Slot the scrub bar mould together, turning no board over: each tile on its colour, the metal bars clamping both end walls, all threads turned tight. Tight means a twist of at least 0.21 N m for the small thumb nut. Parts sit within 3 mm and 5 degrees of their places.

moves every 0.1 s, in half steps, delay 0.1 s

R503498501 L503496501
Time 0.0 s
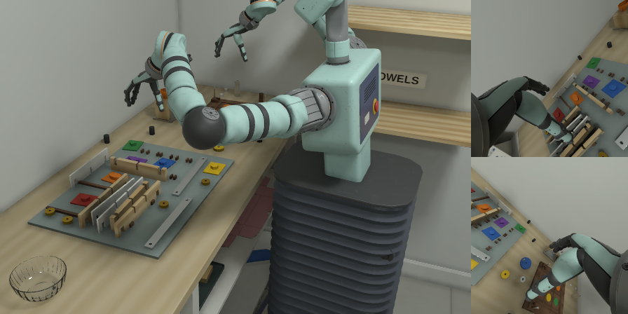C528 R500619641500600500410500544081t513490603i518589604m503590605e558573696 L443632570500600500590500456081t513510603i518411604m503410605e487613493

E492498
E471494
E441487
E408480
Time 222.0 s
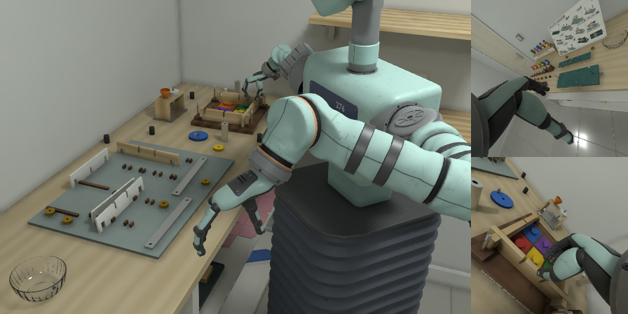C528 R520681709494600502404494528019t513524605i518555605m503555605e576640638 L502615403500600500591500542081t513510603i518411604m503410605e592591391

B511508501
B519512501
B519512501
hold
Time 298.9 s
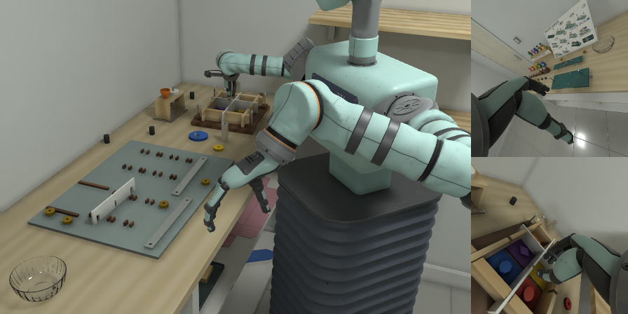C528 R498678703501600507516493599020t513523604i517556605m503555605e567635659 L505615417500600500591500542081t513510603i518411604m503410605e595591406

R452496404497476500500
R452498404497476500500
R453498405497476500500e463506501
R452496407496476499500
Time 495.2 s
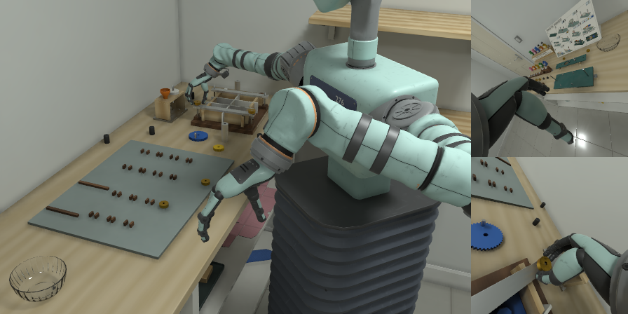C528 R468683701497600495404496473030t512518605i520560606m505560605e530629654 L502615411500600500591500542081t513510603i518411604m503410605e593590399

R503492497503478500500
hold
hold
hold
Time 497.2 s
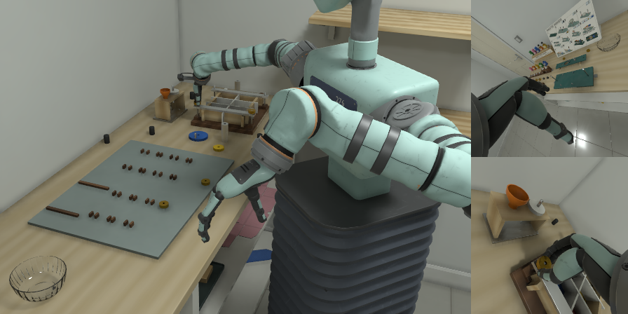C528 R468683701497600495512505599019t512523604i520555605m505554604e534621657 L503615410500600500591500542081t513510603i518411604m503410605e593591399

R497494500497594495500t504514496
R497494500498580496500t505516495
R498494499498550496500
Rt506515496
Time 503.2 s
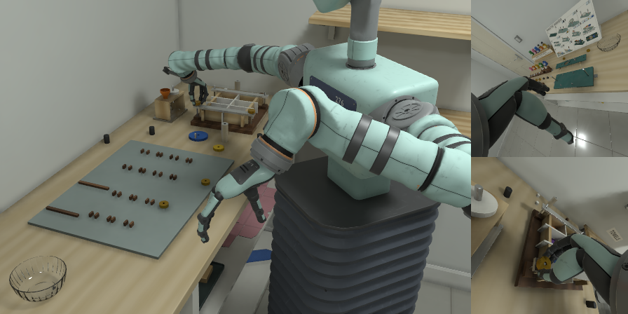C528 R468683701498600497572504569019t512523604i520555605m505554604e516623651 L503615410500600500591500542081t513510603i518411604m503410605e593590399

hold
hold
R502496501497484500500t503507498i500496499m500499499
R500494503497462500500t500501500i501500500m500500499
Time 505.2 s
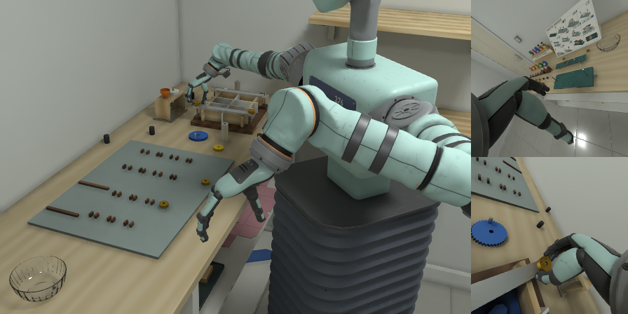C528 R467683701497600495406496467030t513518605i520561605m506560605e527628654 L502615411500600500591500542081t513510603i518411604m503410605e593591399

R504494495503482500500
hold
hold
hold
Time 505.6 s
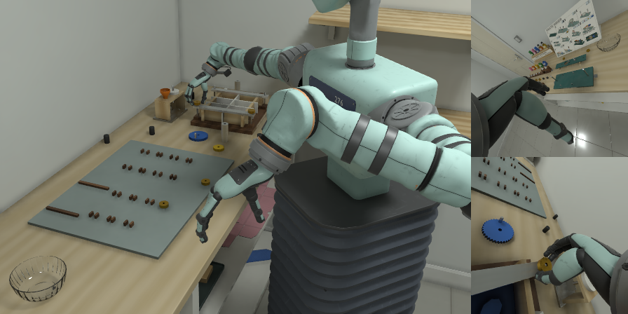C528 R468683701497600495409496459030t513518605i520561605m506560605e522626653 L502615411500600500591500542081t513510603i518411604m503410605e593590399

R502496501500502500500t500505500i500497500m500496500
R500496500500508500500t500506500i500496500m500494500
R502496501498520499500i500496500
R504496501498536499500t500501500i500496500
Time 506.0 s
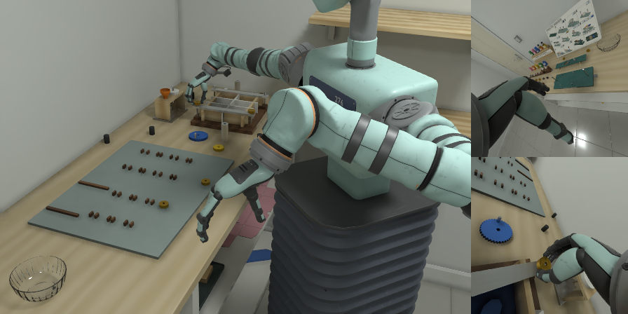C528 R467683701498600495406496466023t513521605i520557605m506556606e527628654 L502615411500600500591500542081t513510603i518411604m503410605e593591399

R504496501500564497500t501511497i500497499m500495498
R504496498498590496500t502521493i499492498m499491496
R504496498498598496500t504527489i498489496m499489494
R503494497498598499500t504522492m499490496
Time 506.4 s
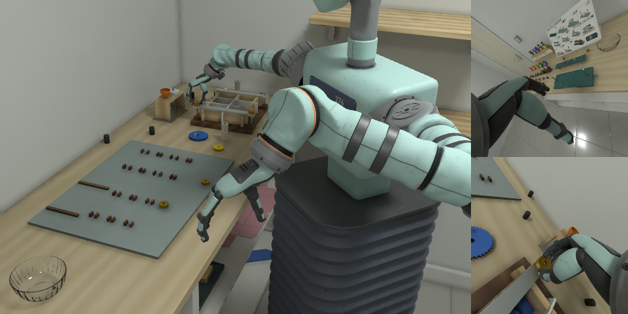C528 R468683702500600495403501526018t512524604i520557605m505554605e549626658 L503615411500600500591500542081t513510603i518411604m503410605e593591399

R499496494498594499500m500490496e521440512
R499496494497590497500t503520493i499489497e499492502
R500494497498596496500t503519494m500491497
R498494499498602496500t504518495i499490498
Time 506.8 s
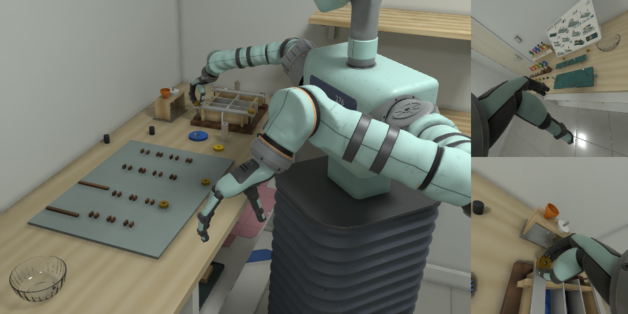C528 R468683701498600494444504583018t511524604i520556605m505554605e550619659 L503614411500600500591500542081t513510603i518411604m503410605e593590399

R498494499498602496500t504516495i499491498m499492497
R498496499499602494500t504515495i499493498m500493497
R498496499498604493500t504513496i499495498m500495498
R497494500498602493500t504512497i499495499m500496499
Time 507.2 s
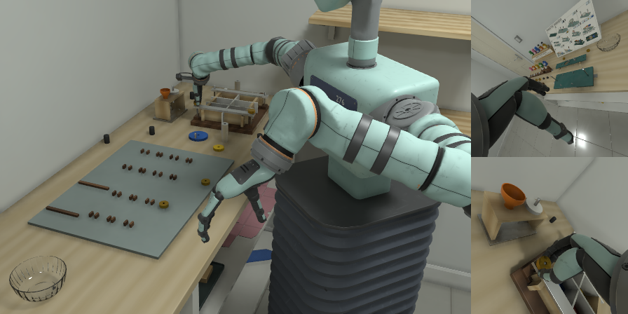C528 R468683701497600495519506598019t511523604i520556605m505554605e534620658 L503615410500600500591500542081t513510603i518411604m503410605e593590399

R499494502498594493500t504513497
R499494502497584495500t505517495i499494499m500494498
R500494500498558496500t505516495
Rt506515496m500495498
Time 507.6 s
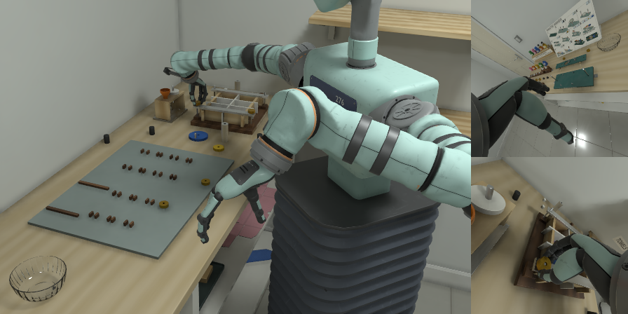C528 R468683701498600496571505571019t511523604i520555605m505554605e517623651 L502615410500600500591500542081t513510603i518411604m503410605e593590399

Rt506514496i499495498
Rt506513496
R503498500500500500500t505513497i499495499
hold
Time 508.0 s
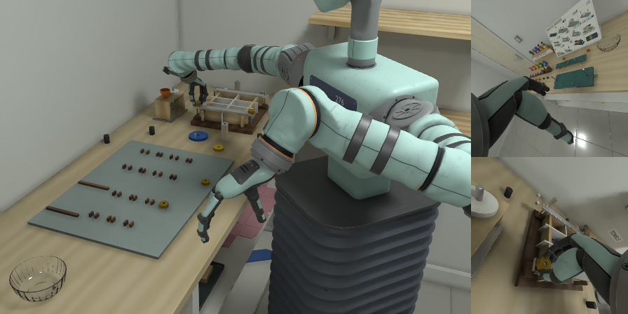C528 R468683701498600497572504569019t512523604i519556605m505554605e516624651 L503615410500600500591500542081t513510603i518411604m503410605e593590399

R502496501
hold
hold
R500496503497484500500t502507498i500497499m500498499
R499496502496464502500t500501500i500501500m500499500
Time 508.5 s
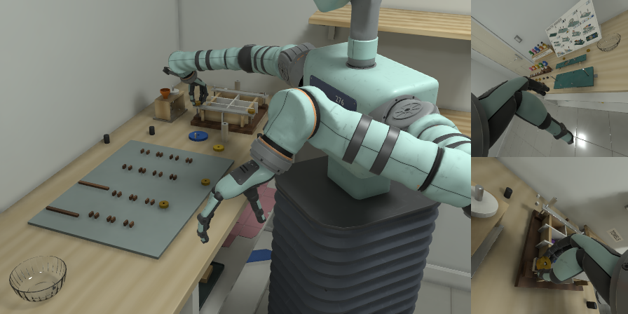C528 R468683701498600496568504573020t512522605i519556605m505554605e518623652 L502615410500600500591500542081t513510603i518411604m503410605e593590399

R500496503497434503500t500499500m500501500
R500496503499408504500t500498500i500502500m500502500
R500496500501398506500t500498500i500502500m500502500
R501494498501396506500t500498500i500503500m500503500
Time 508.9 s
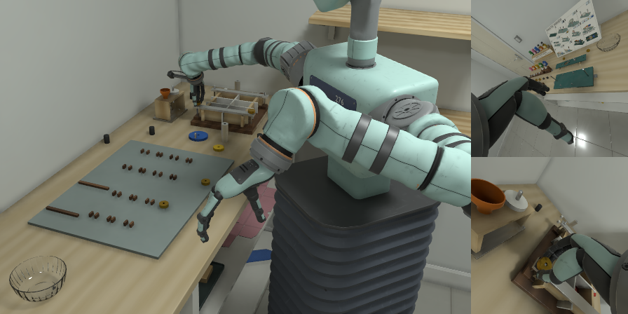C528 R467683701498600495513505599025t512520605i519558605m505557605e534618658 L502615411500600500591500542081t513510603i518411604m503410605e593590399

R503494500501394506500t500497500m500503500
R503494500502396507500t500498500i500501500
R503496500502400507500m500502500
R503496503502402507500
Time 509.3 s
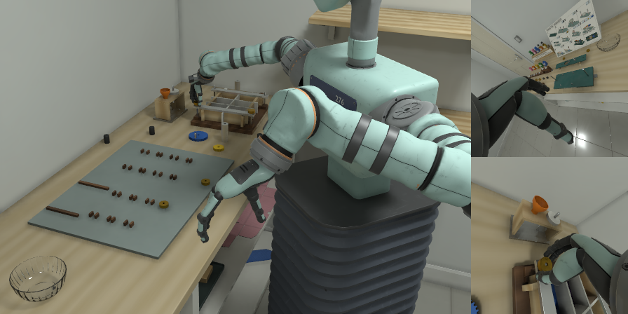C528 R467683700499600495439503579029t512518605i519560605m505560605e550619659 L503615410500600500591500542081t513510603i518411604m503410605e593590399

R502496504502404507500
R502496504502406504500t501500500
R502498501502404504500i501501500
R500498500501400506500
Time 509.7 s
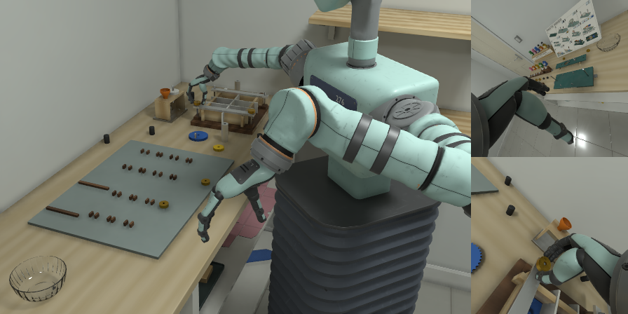C528 R468683701499600495402500518030t512518605i519560605m505560605e548628657 L503615411500600500591500542081t513510603i518411604m503410605e593590399

R500498497501416506500
R500496497502448504500
R501494498502468501500
R503494500502474501500
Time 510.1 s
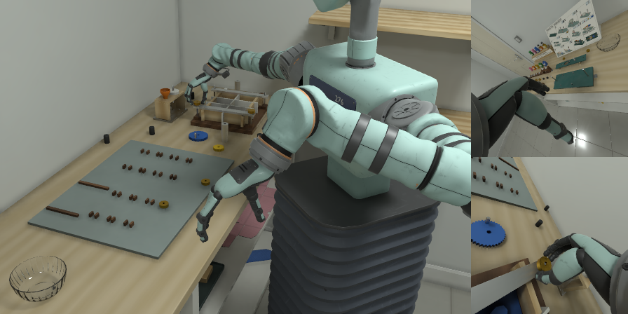C528 R467683701498600495403496475030t513518605i520561605m505560605e534630655 L502615411500600500591500542081t513510603i518411604m503410605e593590399

R502494504502474501500
R504494495500480500500e402450477 Le500500500
hold
hold
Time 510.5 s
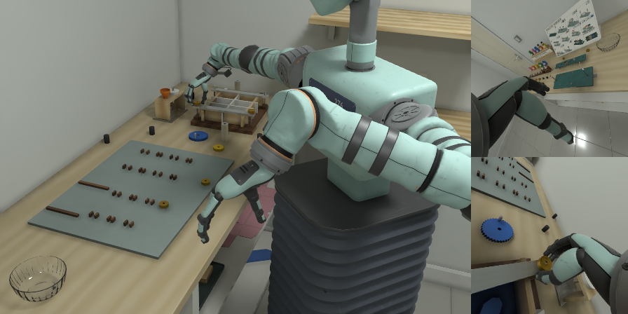C528 R467682701497600494409495459030t513518605i520561605m505560605e517624652 L502614411500600500591500542081t513510603i518411604m503410605e592592399

R507500501501500498500
hold
hold
hold
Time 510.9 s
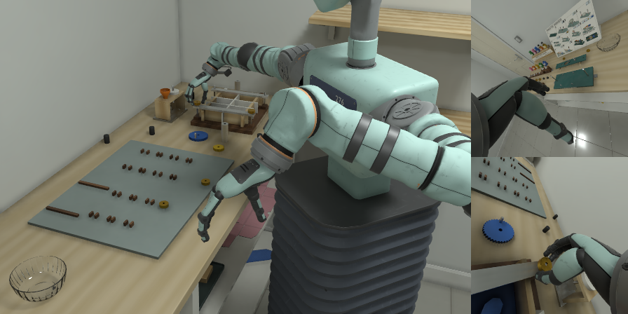C528 R468683701498600495409496459030t513518605i520561605m505560605e516622651 L503615411500600500591500542081t513510603i518411604m503410605e593590399

R500496500500502500500t500504500i500498500m501497500
R499496504500506500500t500506500i500495500m501495500e526514506
R502496504501516498500t500506500e577544519
R506500499498524499500t500501500i500495500m500496500
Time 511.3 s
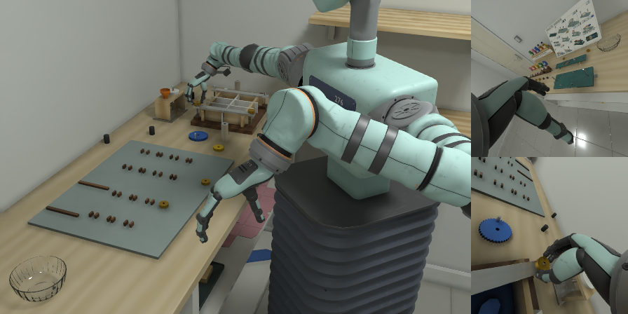C528 R467683701499600495407497465024t512520605i520557605m506556605e524627653 L502615411500600500591500542081t513510603i518411604m503410605e593590399

R506494502500542500500t501507498i499499499m499498499
R503496500500570497500t501514496i499495499m499495498
R503496500498594496500t502521493i498491497m499492496
R503494497498600499500t503523492i498489497m500491496
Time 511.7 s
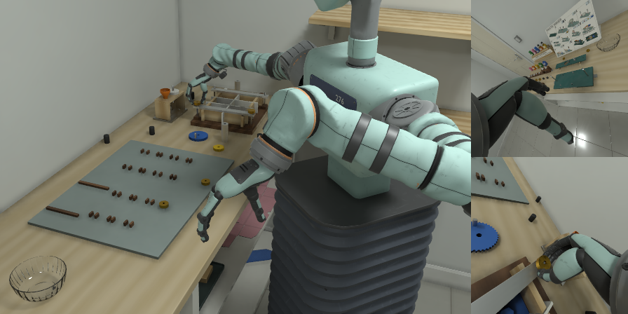C528 R468683702500600495401501514019t512524604i520557605m505554604e546630656 L503615411500600500591500542081t513510603i518411604m503410605e593590399

R501494496498596499500
R498494496497588500500i498487496m500491497
R497494497498576499500t504520493i499488497
R497494497500546500500t504519494i499489497m500492498
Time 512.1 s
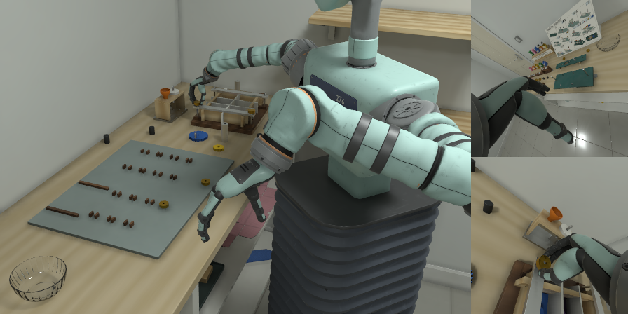C528 R468683701498600495431502572018t511524604i520556605m505553604e551619659 L503615411500600500591500542081t513510603i518411604m503410605e593590399

R497492500500518500500t504517495i499491498m500494498
R497494500t504515495i499494498m500495498
Rt504512497i499495499m500497499
R498494499500498500500t503508498i499497499m500498499
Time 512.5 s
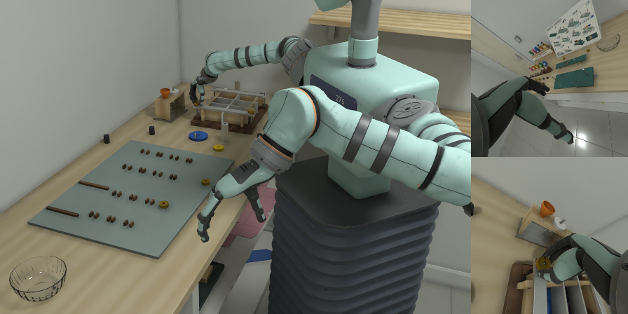C528 R468683702498600495436502577018t510523604i520555605m505553605e550618659 L503615411500600500591500542081t513510603i518411604m503410605e593590399

R498494499499484502500t501503500i500499500m500499500
R497494497500464503500t499500500i500501500m500500499
R497494497500438503500t500499500m500501500e509532492
R500496500500416503500t500499500i500502500m500502500
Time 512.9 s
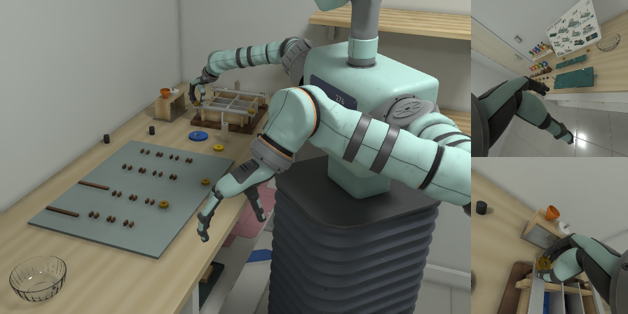C528 R468683701498600495422501563021t511521605i520557605m505554605e551619659 L503615411500600500591500542081t513510603i518411604m503410605e593590399

R502496501502404504500t500498499i500502500m500502500
R501496498503398505500t500496499i500505500m500505500
R500498497503408505500t501496500m500506500
R500498497503426505500t502498500i500502500m500504500
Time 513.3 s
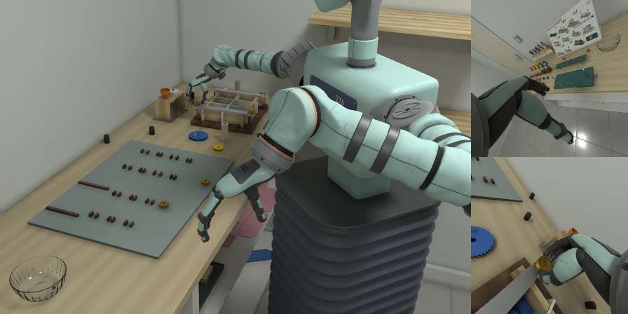C528 R467683702498600495401497489030t511518604i520561605m505559605e539631655 L503615411500600500591500542081t513510603i518411604m503410605e593590399

R501494498500454503500i500499500
R503494497t501501500
R504494498501498498500
hold
